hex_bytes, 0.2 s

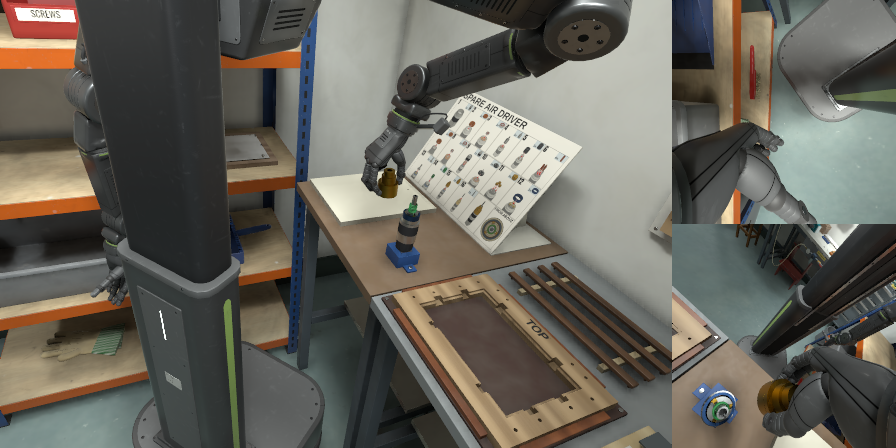R 143 401 770, 26 96 14, -88 29 -37, 37, tips 13 13 104, 19 63 105, 5 63 105, -8 34 48, -18 35 43. L -480 750 744, -36 58 -73, -12 -81 -58, 81, tips 13 10 103, 18 -89 104, 3 -90 105, -11 -90 102, -24 -88 86. Base. Camera 1375, 5 55 83, 100 -9 0

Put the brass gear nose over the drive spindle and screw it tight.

8E86DC71A7FB767666B818008008008008008008008008007F480B7F6800800800800800800800800800000800800800800800800800800800800800800800800800800800800
